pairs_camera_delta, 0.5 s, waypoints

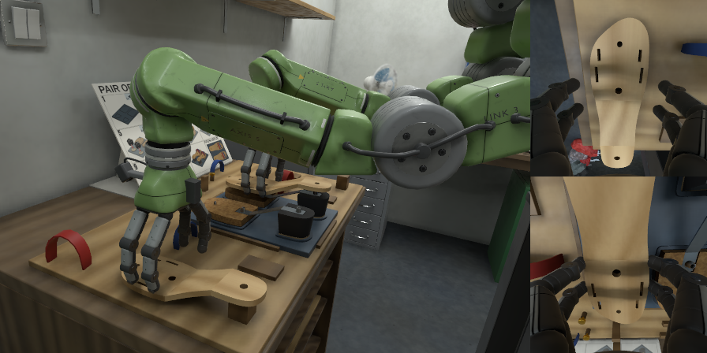R -4 18 843, -6 94 33, -42 27 -86, 72, tips 18 -46 147, 18 41 146, -18 45 147, -18 -49 146. L -142 123 538, -7 94 33, 42 -27 87, 98, tips 19 57 147, 18 -57 147, -18 -56 147, -18 57 146. Base. Camera 365, 7 -94 -33

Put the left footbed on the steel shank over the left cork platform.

R: position x=+0 y=+3 z=+3 rotation rx=+0.2 ry=-0.1 rz=+0.4 grip=-14 thumb thumb_x=+0 thumb_y=+26 thumb_z=-4 index index_x=+1 index_y=-40 index_z=-12 middle middle_x=+1 middle_y=-43 middle_z=-12 ring ring_x=+1 ring_y=+49 ring_z=-12 | L: position x=-2 y=+11 z=+5 grip=+1 thumb thumb_x=+0 thumb_y=-1 thumb_z=+0 index index_x=+0 index_y=+0 index_z=+0 middle middle_x=+0 middle_y=+0 middle_z=+0 ring ring_x=+0 ring_y=+0 ring_z=+0
